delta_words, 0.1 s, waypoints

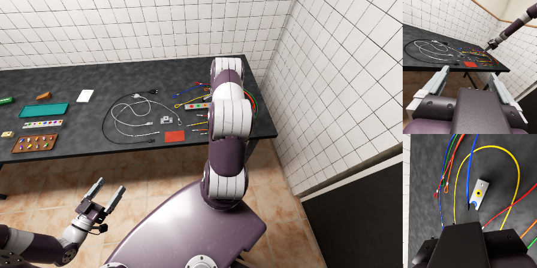R 83 710 698, 3 83 55, 58 44 -69, 2. L -343 657 185, 38 7 92, 91 -19 -36, 94. Camera 817, 0 84 54, 100 0 0

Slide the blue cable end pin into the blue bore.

R left 5 away 4 tipaway 5 ccw 7 tipright 10 close 2 L right 0 tipaway 0
